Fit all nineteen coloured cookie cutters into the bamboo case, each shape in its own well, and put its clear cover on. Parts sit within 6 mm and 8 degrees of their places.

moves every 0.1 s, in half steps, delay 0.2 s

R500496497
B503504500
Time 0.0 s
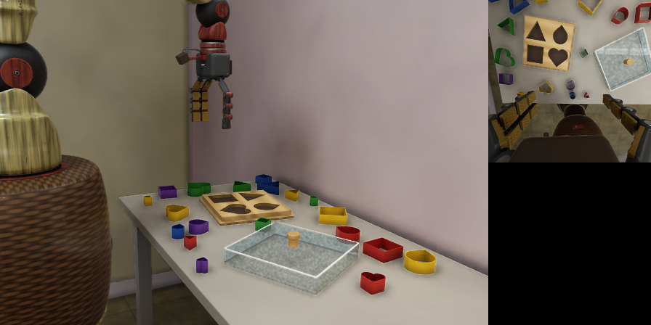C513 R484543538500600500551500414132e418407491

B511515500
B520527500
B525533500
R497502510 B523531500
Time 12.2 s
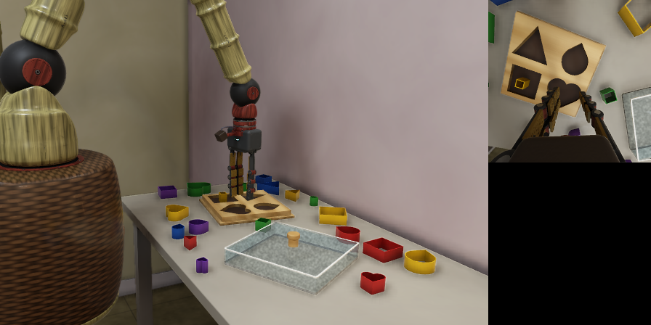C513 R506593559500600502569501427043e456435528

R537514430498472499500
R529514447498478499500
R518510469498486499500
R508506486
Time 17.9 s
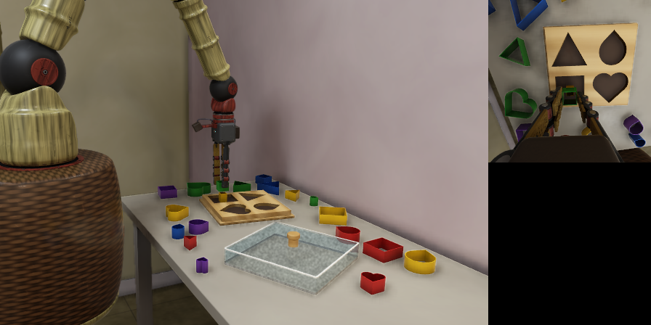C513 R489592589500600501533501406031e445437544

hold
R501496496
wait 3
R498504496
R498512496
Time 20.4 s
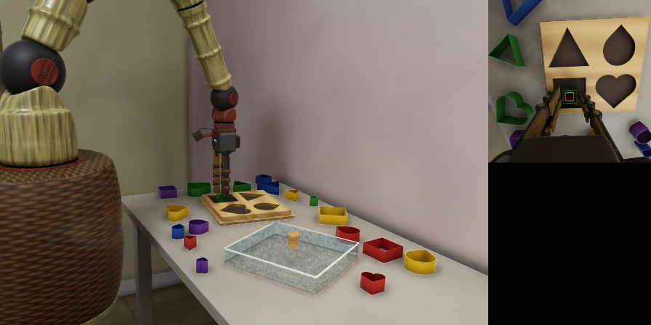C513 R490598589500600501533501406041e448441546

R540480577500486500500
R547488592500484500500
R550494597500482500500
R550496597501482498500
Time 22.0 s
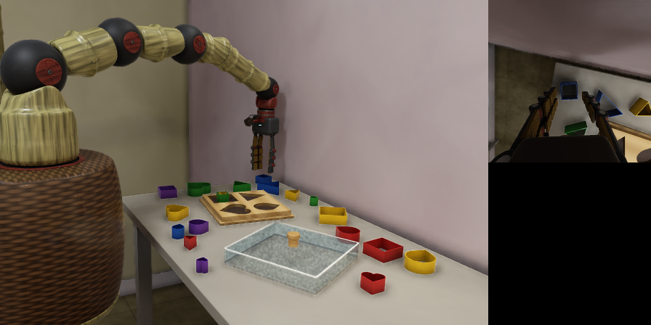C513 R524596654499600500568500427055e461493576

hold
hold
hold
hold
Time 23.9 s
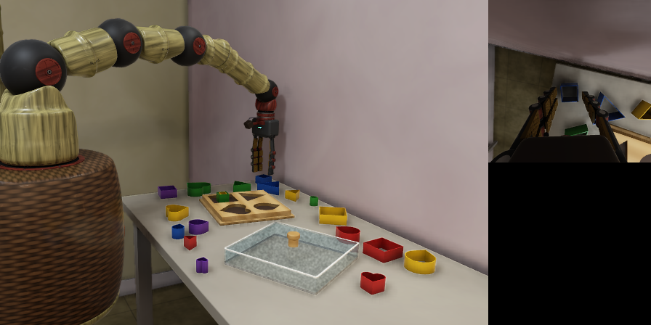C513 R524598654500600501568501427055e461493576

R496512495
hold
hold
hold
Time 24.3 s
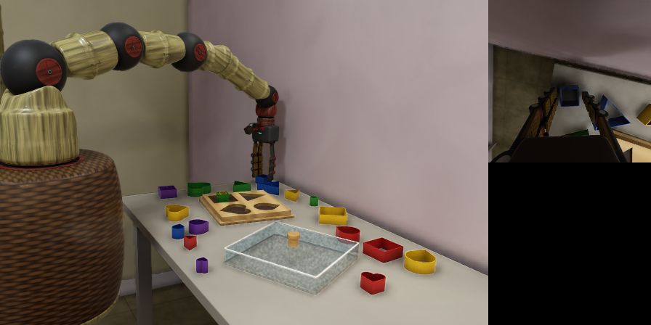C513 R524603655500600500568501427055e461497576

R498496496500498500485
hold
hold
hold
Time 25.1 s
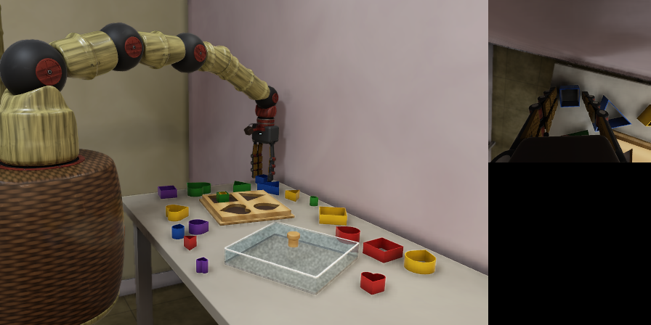C513 R524603655500600500569500427054e461497577

hold
hold
R496494495
R496486495501500498497
R496476495
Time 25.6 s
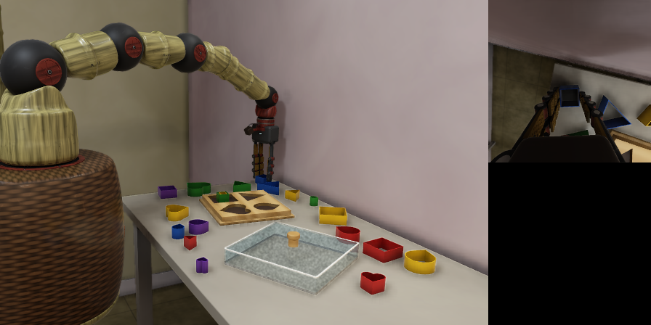C513 R524603655500600500569500427042e461497577

R498460493
R496450489500502500500
R489444474500504500500
R478448456500508500500
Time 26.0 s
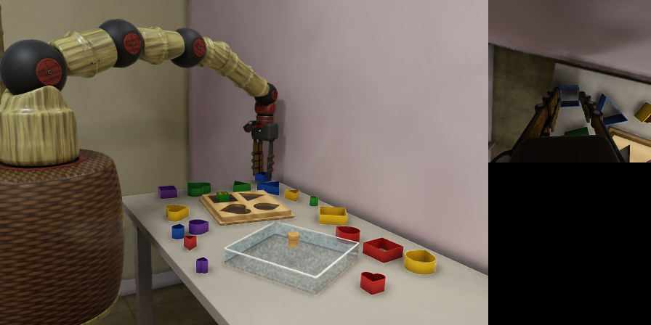C513 R524599654500600501569500427042e461493576

R466456432500512500500
R456468415499514502500
R453482406499516502500
R451492404499516502500
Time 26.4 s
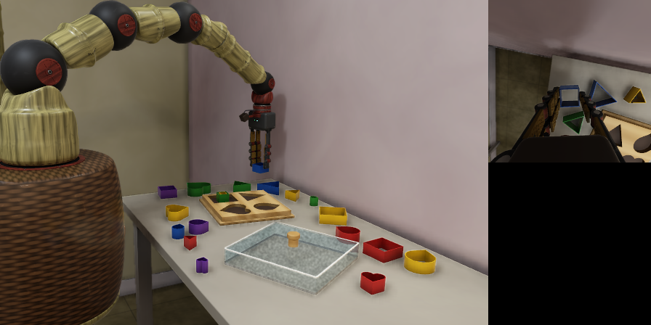C513 R520590646501600501565500424042e458474571

R450498406499516502500
R452498407499516502500
R453496406499516502500
R452496403499516502500
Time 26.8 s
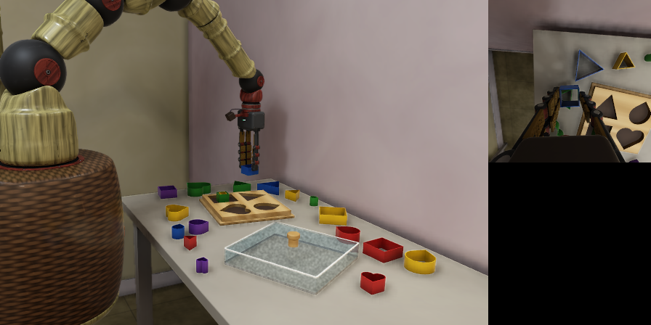C513 R509588627501600501555501417042e453456561

R451496404499516502500
R452496407499518502500
R455500412499516502500
R459504420499514502500
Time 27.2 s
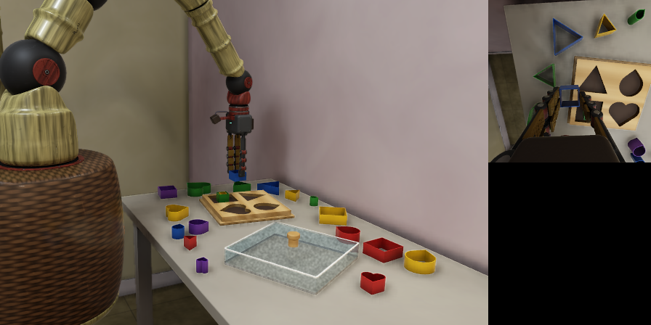C513 R499588607500600501545501411042e448444552

R468508436497510500500
R479508455497508500500
R489506474
R492506487
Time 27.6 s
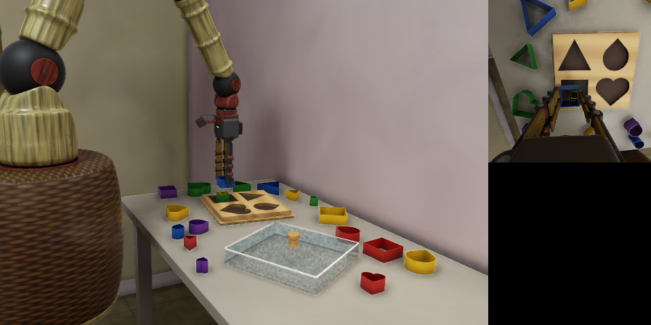C513 R491589591500600501535501406042e445437544

R496502495500500500500
hold
hold
hold
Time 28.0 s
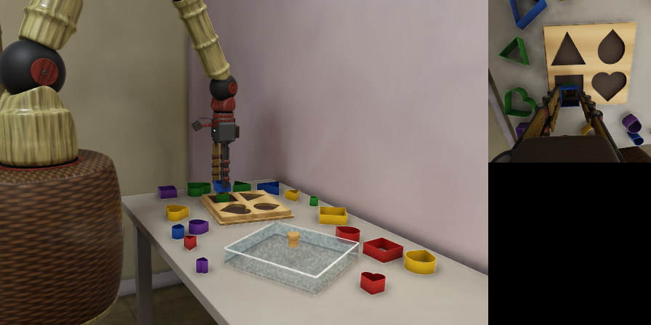C513 R489591588500600500533500406042e445437543

hold
R500498500
R502498501
hold
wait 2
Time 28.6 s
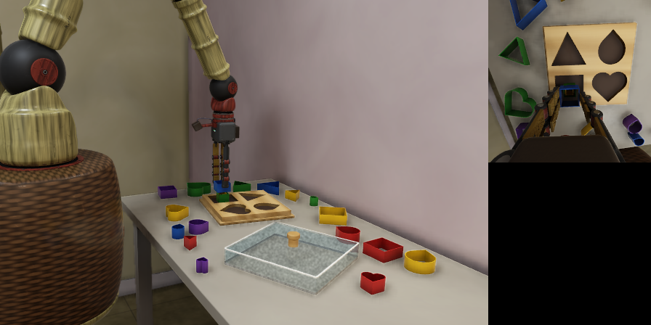C513 R489591588500600500533500406042e445437544

R501504496
R502512497
R501520498
R501524498
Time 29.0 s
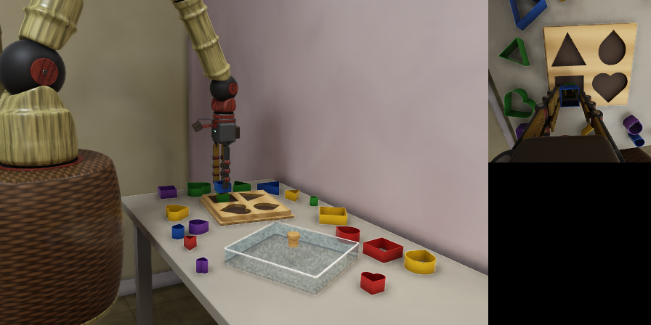C513 R489592588500600500533500406042e445438544

R500524497
R498522496
R498514496
R500508497500500500509
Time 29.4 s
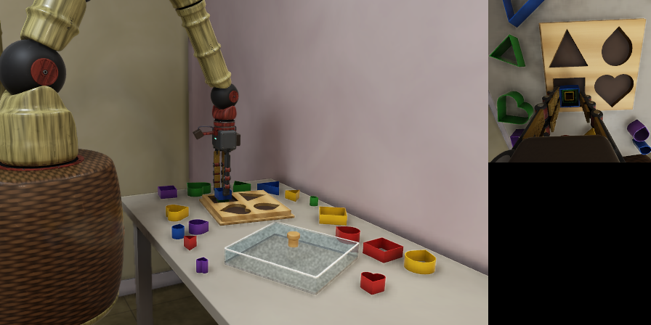C513 R490598588500600500533500406042e447441546

hold
hold
hold
hold
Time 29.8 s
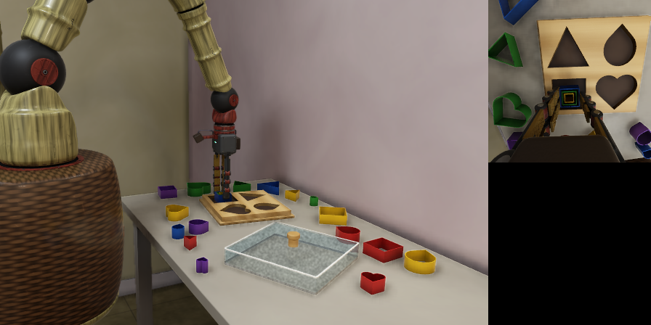C513 R490600588500600500533500406042e448443547

hold
hold
R498492499
R498484499500500500515
R493472500
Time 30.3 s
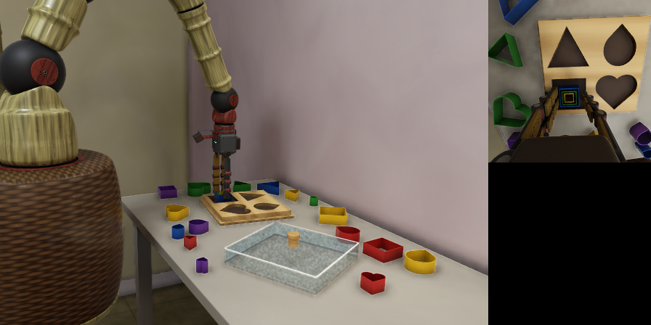C513 R490600588500600500533500406051e448443547

R486466502
R465466514
R441472523
R419480535500498500500
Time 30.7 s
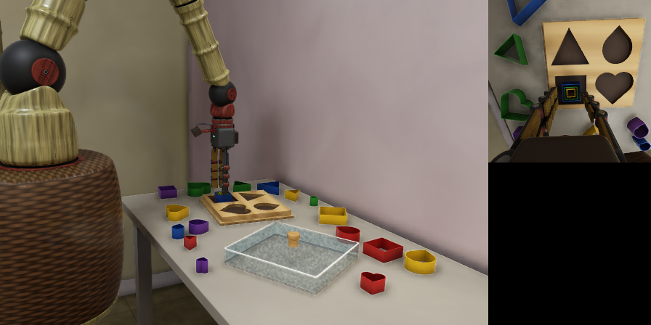C513 R488595589500600500533500406057e446440546

R405488542
R399496542
R399498542502498501500
R403504540
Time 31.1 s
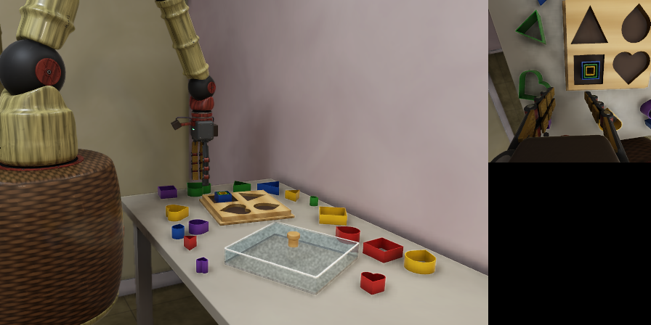C513 R470592598501600500534500406066e436436549

R407508538
R422514532
R441514526
R464510515
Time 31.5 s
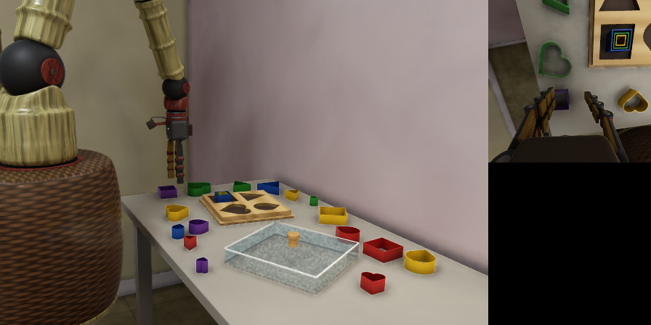C513 R450594607501600500535500406066e425436555

R484506505
R494504498
hold
hold
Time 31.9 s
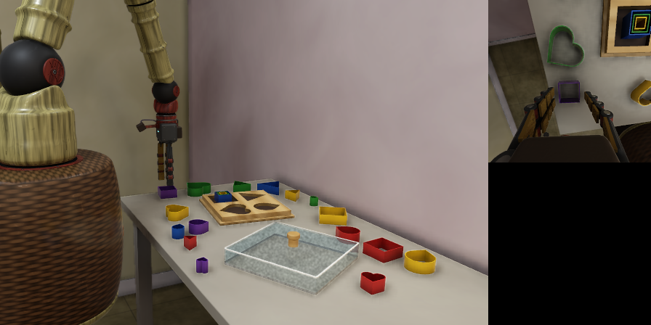C513 R443596610500600500535500406066e421438558

hold
R498504499
R498514499
R498524499
R500526497
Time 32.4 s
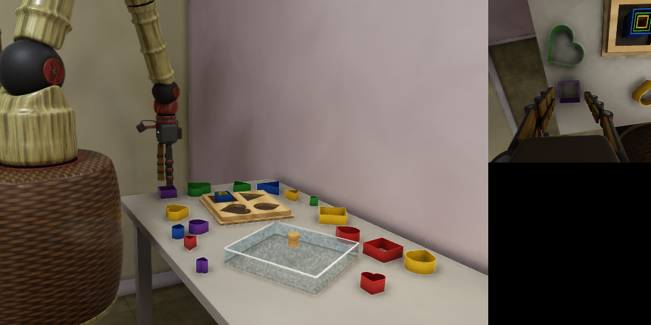C513 R443597610500600501535501406066e421438559

R500522497
R500514497
hold
hold
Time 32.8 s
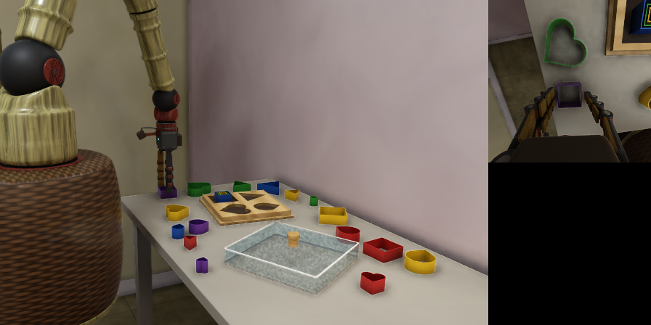C513 R443603611500600500535500406066e422442562

R500496497501500498485
hold
hold
hold
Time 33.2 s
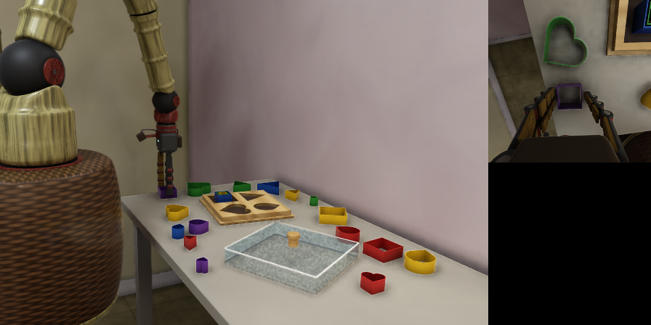C513 R443604611500600501535501406066e422443562

hold
hold
hold
hold
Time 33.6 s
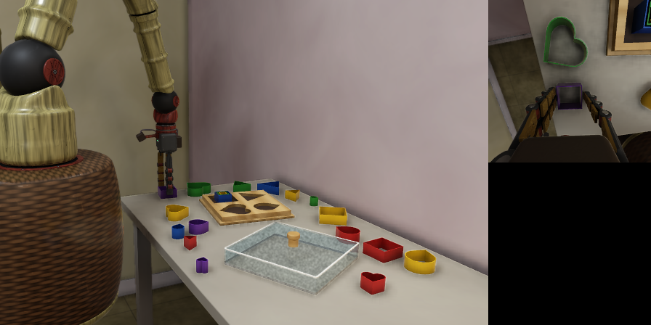C513 R443604611500600501535501406059e422443562

R500494497
R500486497
R500476497
R500462497
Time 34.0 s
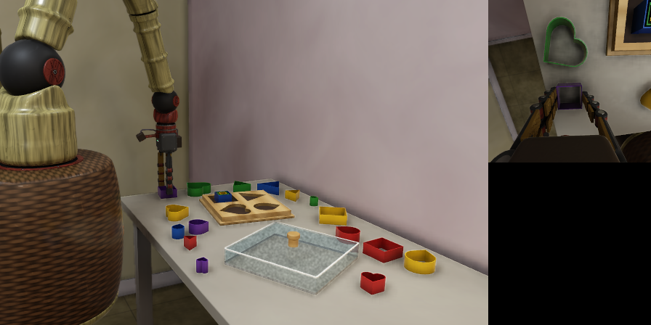C513 R443604611500600501535501406053e422443562

R504452495
R520448487
R538448479
R563458469
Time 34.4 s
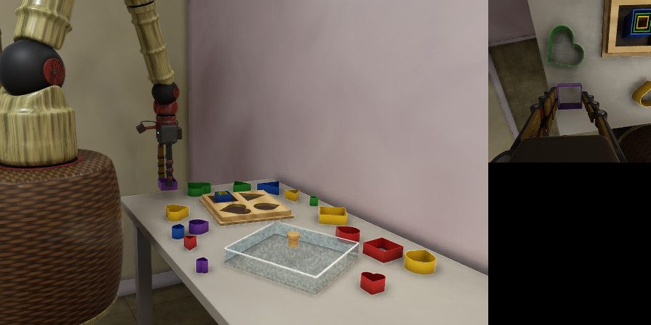C513 R444596610501600501535501406053e421438559

R580470462
R589484457499502502500
R592492456
R590498455
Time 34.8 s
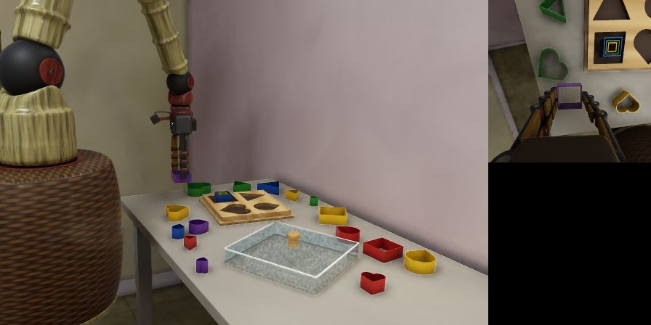C513 R458588603500600501535501406053e426433551

R588498455
R584500457
R576504461
R560508470500502497500
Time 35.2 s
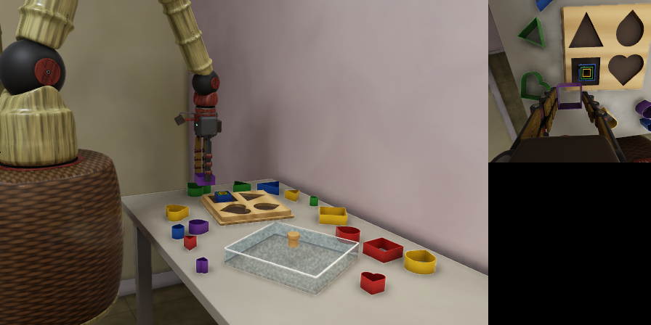C513 R477588594499600501534501406053e436434546

R541510478
R521508488
R509504494
hold
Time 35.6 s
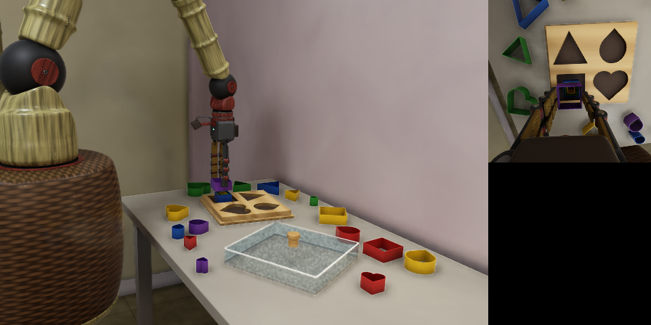C513 R489591589500600501533501406053e444437543

hold
R500498497
hold
hold
hold
